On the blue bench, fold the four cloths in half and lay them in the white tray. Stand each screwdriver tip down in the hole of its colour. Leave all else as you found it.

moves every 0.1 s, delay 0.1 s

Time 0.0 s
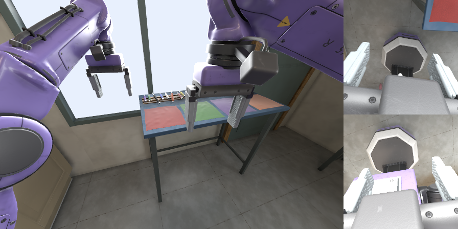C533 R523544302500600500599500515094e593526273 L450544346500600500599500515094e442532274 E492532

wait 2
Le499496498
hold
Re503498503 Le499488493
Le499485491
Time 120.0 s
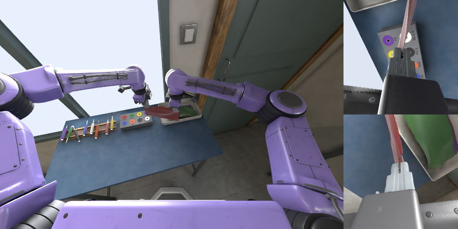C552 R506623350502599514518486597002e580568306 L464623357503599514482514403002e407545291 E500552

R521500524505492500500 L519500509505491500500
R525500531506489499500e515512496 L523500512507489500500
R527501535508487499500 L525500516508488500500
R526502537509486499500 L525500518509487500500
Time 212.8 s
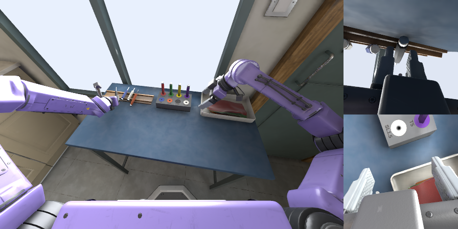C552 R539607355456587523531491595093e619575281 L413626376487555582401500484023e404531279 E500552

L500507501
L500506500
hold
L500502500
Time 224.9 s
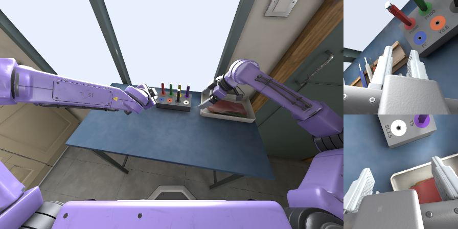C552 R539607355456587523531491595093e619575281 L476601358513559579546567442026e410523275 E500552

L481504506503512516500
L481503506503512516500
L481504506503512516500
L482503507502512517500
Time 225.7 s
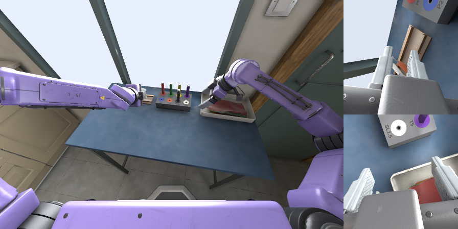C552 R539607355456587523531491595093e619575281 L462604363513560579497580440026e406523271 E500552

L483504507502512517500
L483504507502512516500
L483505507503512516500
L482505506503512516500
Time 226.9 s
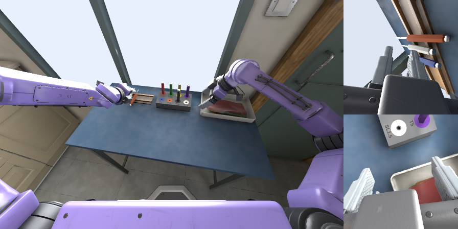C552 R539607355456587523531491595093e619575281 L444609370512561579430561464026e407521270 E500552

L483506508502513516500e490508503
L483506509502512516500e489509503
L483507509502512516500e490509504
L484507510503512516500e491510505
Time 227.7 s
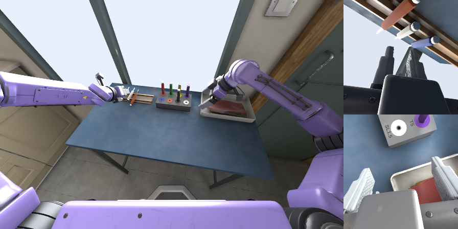C552 R539607355456587523531491595093e619575281 L432614377513561578404528493023e402527273 E500552

L485507513503512516500
L486508512503512515500e495511507
L488507511502511513500e494510506
L490505509502508511500e495509505
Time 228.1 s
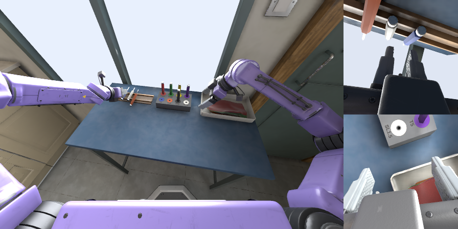C552 R539607355456587523531491595093e619575281 L427617381512561578401510508023e400531275 E500552

L492503507501506508500e497506503
L496502503501504505500e498504502
hold
L499500500
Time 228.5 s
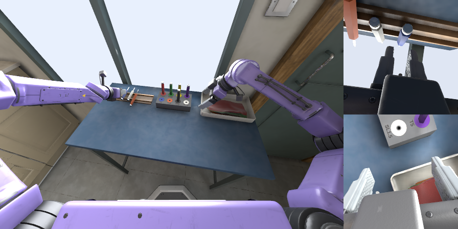C552 R539607355456587523531491595093e619575281 L425618383512562578401500516023e399533277 E500552

hold
hold
L500502501
L501505502
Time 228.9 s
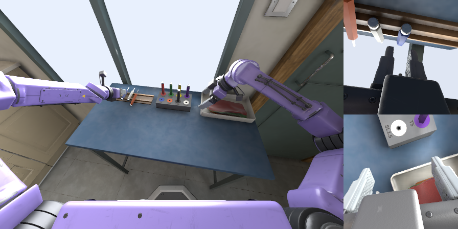C552 R539607355456587523531491595093e619575281 L424618383512562578401500516023e399533277 E500552

L501508503e495510504
L501511504500499500500e493513505
L500511504
L500511503
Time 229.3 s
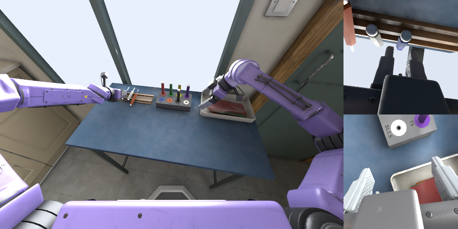C552 R539607355456587523531491595093e619575281 L425621384512562578401500515023e397536278 E500552

L500510502
L501509501e493511502
L501508501e493511502
L500508501
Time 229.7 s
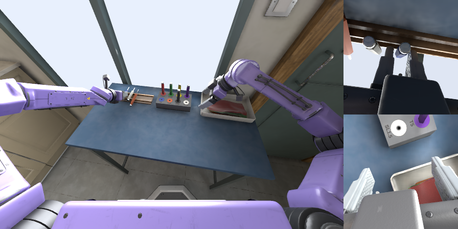C552 R539607355456587523531491595093e619575281 L425625385512562578401500515023e396540280 E500552

L500506501
hold
L500501500
hold
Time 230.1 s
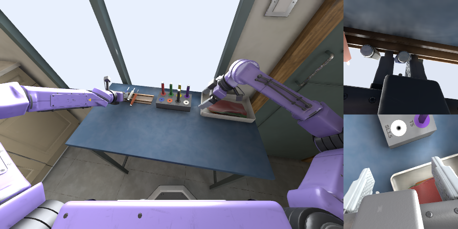C552 R539607355456587523531491595093e619575281 L425627385512562578401500515023e394543280 E500552

hold
L500500500500500500477
hold
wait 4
L500495500500499498500
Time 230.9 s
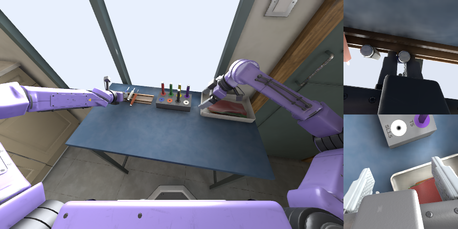C552 R539607355456587523531491595093e619575281 L425627386512562578401500515015e394543280 E500552

L500489500499498497500
L500481500499497495500
L500477500498495494500
L501478499498493492500
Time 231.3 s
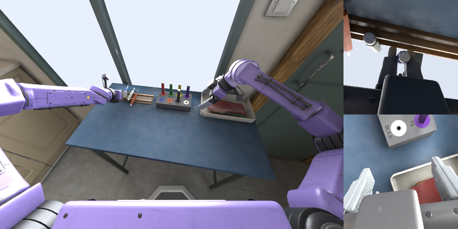C552 R539607355456587523531491595093e619575281 L425623385512562578401504513015e395540279 E500552

L501482499497490490500
L502485498496488487500
L503487497496487485500
L504487496496487485500
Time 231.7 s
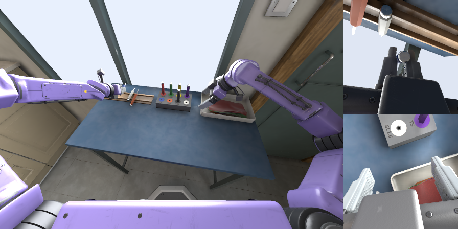C552 R539607355456587523531491595093e619575281 L425616385511563577402518500015e399534277 E500552

L506489494496486485500
L507489494496486485500
L509490493496486485500
L510491492496487485500
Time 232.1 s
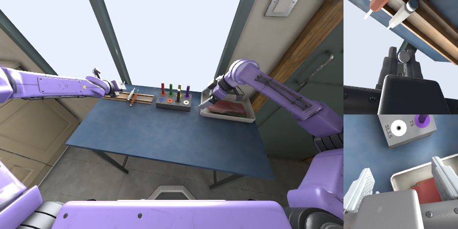C552 R539607355456587523531491595093e619575281 L427612383510564576408535482015e403529276 E500552

L511491492496487485500
L511492491496487485500
L512493491496486485500
L513493491496486485500
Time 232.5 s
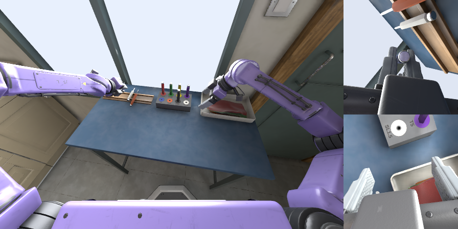C552 R539607355456587523531491595093e619575281 L431609380510566574421550466015e406525274 E500552

L513493491496486485500
L513493491496487485500
L514494492496487485500
L514494493496487485500
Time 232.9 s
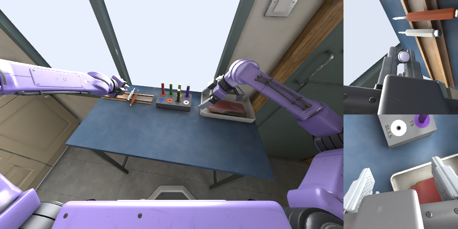C552 R539607355456587523531491595093e619575281 L436607377510567573438562451015e407523272 E500552

L514494493496487485500
L513494494496486485500
L514494494496486485500
L514494495496486486500
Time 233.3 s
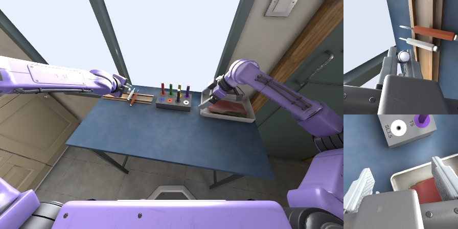C552 R539607355456587523531491595093e619575281 L441605375511569572460569440015e408521270 E500552

L514494495496486486500
L514494495496485486500
L514494495496485486500
L514494495496485487500e509495498
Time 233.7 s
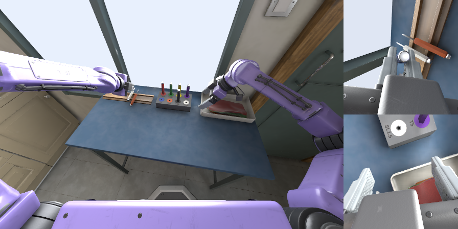C552 R539607355456587523531491595093e619575281 L446603373510570570484571431015e411519270 E500552

L515493495497485487500e509495498
L515493495497485486500e510495498
L516493495497485486500
L516494495496485486500
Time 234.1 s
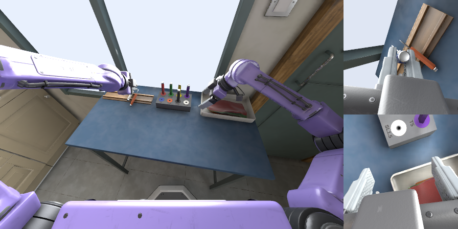C552 R539607355456587523531491595093e619575281 L451600372509571569509569428015e415517269 E500552

L516495495496485486500
L516495495496485486500
L517495494496485487500
L517494494496485487500
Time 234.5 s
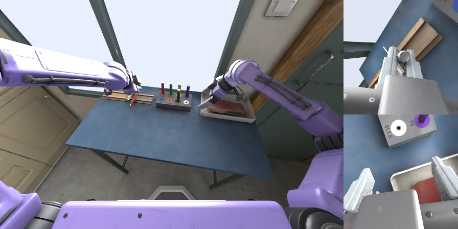C552 R539607355456587523531491595093e619575281 L457598370509573568534562429015e420515268 E500552

L517495494496485487500
L517496495496485486500
L517497495497486486500
L517497495497486486500
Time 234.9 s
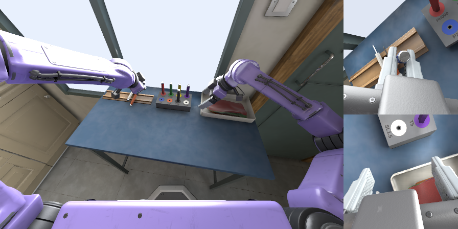C552 R539607355456587523531491595093e619575281 L463597368508575566556551435015e425513268 E500552

L517497494497485486500
L517497494496485486500
L517498495496485486500e511498499
L518500496496485487500e512499501
